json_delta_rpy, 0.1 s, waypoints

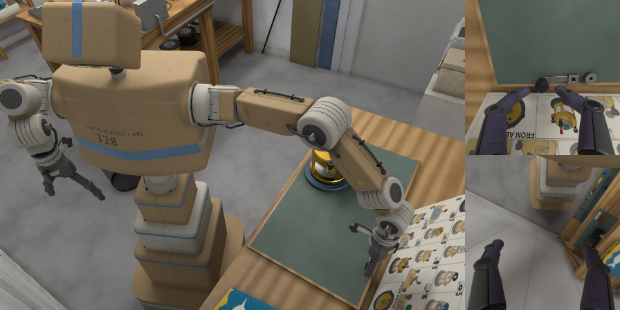R 265 -101 286, 0 0 -100, 0 100 0, 126, tips 0 -74 146, 0 74 147. L 266 703 72, 0 0 -100, -92 40 0, 42, tips 0 29 146, 0 -29 146. Base. Camera 726 461 999, -66 -16 -74, -15 98 -8

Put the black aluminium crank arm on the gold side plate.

{"right": {"position": {"x": -0.1, "y": -0.3, "z": 0.2}, "rotation": {"roll": 0.1, "pitch": -0.1, "yaw": 0.0}}, "left": {"position": {"x": 0.1, "y": -0.1, "z": -22.1}, "rotation": {"roll": 0.1, "pitch": -0.1, "yaw": 0.1}, "grip": 0.32, "thumb": {"thumb_x": 0.0, "thumb_y": -0.3, "thumb_z": 0.0}, "index": {"index_x": 0.0, "index_y": -0.1, "index_z": -0.1}}, "base": {"forward": 0.4, "left": 0.8, "turn_left": 0.0}}
